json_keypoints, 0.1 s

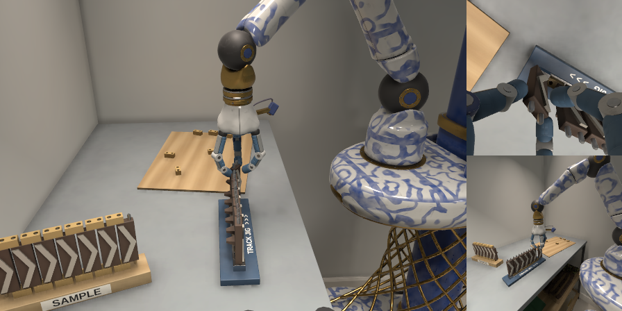R 479 60 961, -1 0 -100, 18 98 0, 30, tips 0 -26 147, 13 8 142, -23 14 146. Base. Camera 678 843 1375, -21 -88 -43, -97 24 -1
{"arm": {"points": [480.8, 60.0, 1080.9, 474.9, 35.3, 961.0, 483.8, 84.2, 960.8], "thumb": [0.0, -26.5, 146.6], "index": [13.1, 7.6, 142.3], "middle": [-23.2, 13.7, 146.3]}, "base": [0.0, 0.0, 0.000]}

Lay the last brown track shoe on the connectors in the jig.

{"arm": {"points": [480.8, 59.9, 1080.9, 474.0, 30.1, 961.0, 484.7, 89.4, 960.8], "thumb": [0.0, -28.3, 146.9], "index": [22.9, 13.2, 145.5], "middle": [-25.6, 14.8, 146.6]}, "base": [-0.1, 0.2, 0.000]}
